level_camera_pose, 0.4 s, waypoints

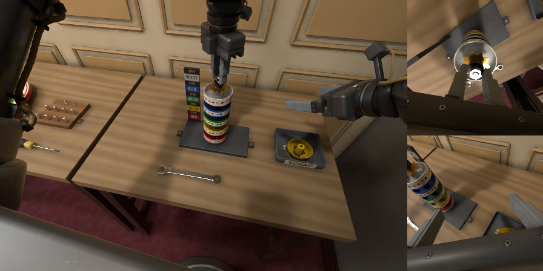R 266 309 383, -40 57 72, 88 0 48, 109. L 42 292 452, 0 100 0, 54 0 -84, 25. Base. Head 15 50. Camera 568, 0 77 64, 100 0 0
R567577346460557572588500548109 L510573363500600500554500416025 B500500500 E500500

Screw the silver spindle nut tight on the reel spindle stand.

L511573363500600499600500494025
